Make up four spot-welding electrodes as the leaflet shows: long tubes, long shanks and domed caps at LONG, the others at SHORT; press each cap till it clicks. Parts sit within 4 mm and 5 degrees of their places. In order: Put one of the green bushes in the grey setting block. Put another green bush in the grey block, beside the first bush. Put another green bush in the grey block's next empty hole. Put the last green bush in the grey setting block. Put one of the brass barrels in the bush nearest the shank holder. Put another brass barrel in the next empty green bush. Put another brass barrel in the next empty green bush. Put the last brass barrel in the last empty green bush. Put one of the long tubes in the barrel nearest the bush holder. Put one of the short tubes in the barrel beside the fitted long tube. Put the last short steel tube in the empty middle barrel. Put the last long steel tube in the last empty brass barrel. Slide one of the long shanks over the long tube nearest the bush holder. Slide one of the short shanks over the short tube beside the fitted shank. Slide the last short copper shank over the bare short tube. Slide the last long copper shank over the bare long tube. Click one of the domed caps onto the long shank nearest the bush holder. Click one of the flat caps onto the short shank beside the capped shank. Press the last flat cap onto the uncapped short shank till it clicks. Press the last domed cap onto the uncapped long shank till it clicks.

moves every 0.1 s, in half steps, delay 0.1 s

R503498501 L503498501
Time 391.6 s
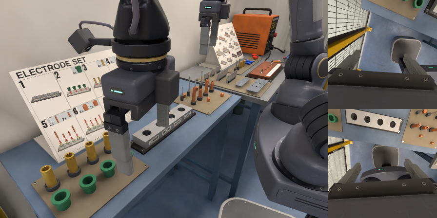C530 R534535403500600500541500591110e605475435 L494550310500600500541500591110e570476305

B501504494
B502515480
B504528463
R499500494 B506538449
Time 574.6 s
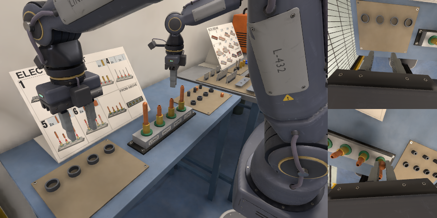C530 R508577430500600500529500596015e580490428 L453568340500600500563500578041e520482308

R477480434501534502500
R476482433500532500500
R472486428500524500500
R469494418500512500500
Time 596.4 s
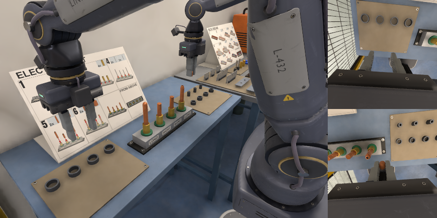C530 R523567432501600500563500578015e594481426 L453568340500600500563500578041e520483308

R477516480
R494514492
hold
hold
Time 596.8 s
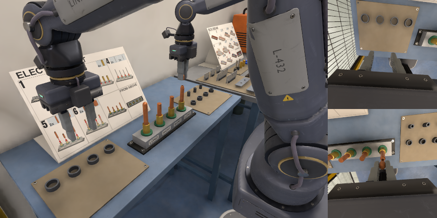C530 R517569428500600500563500578015e591483425 L453568341500600500563500578041e520483308

hold
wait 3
R504500502
hold
hold
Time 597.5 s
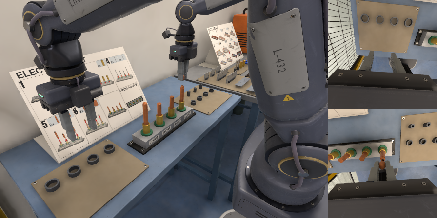C530 R518569428500600500563500578015e591483425 L453568340500600500563500578041e520483308

hold
R503512500
R504524502
R504526502
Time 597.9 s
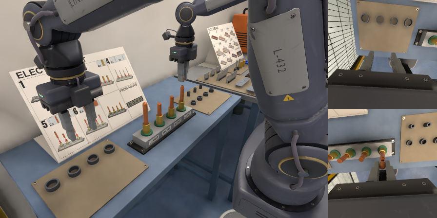C530 R518572428500600500563500578015e590483425 L453568340500600500563500578041e520483308

R504520499
R504516499
R503514500
R501514502
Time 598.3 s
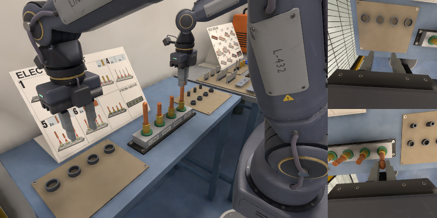C530 R518576428500600500563500578015e589484425 L453568340500600500563500578041e520483308

R503514500
R504514499
R503518500
R504518502
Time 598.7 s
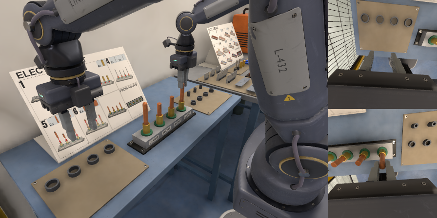C530 R518577428500600500563500578015e588484426 L454568340500600500563500578041e520483308

hold
R504508502
R504500502
R506498501
